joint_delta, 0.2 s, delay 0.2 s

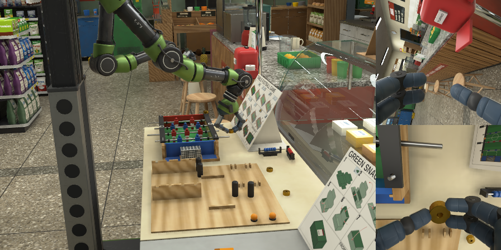R joints -18 31 45 5 -110 10, 558 -59 914, 10 0 -99, 98 16 10, 15, tips 0 -17 129, 12 17 130, -12 15 131. L joints 30 -18 120 -4 -62 29, 456 500 1117, 63 75 -20, 7 -31 -95, 29, tips 0 23 129, 12 -22 130, -12 -24 130. Torso joints 823. Base. Camera 251 -1919 1559, 6 95 -31, 100 -8 -4

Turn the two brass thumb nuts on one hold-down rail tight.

R479405643685511814485t500506497i500495498m500496498 L375543441488512999501t500501500i500499500m500500500 B500500500
